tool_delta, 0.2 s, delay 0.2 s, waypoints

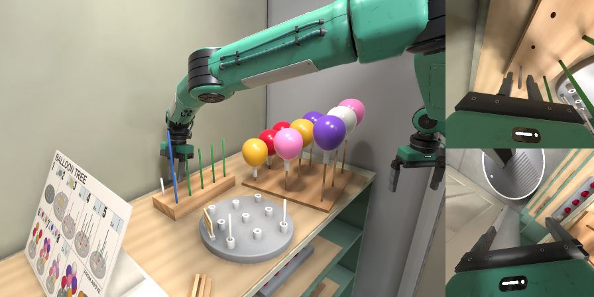R 535 447 709, 0 100 0, -100 0 -1, 110. L -189 470 868, -12 96 -24, 88 0 -47, 31. Base. Camera 569, -2 39 92, 100 5 0

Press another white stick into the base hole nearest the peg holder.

R500500500 L500500500500500500469 B500500500
